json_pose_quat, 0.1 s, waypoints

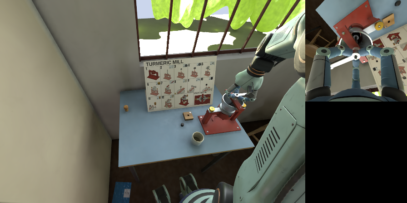R 298 -322 218, 6 -5 -100, 96 29 5, 15, tips 0 -17 131, 13 7 132, -13 7 132. Base. Camera 49 183 676, 60 -23 -77, -35 -94 0
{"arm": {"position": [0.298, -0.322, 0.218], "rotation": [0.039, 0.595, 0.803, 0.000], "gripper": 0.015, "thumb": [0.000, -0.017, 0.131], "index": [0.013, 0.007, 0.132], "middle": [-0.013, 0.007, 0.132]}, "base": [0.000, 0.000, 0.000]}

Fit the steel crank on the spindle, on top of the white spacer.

{"arm": {"rotation": [0.035, 0.594, 0.804, 0.003], "gripper": 0.001, "thumb": [0.000, -0.011, 0.127], "index": [0.004, 0.002, 0.127], "middle": [-0.004, 0.003, 0.127]}}
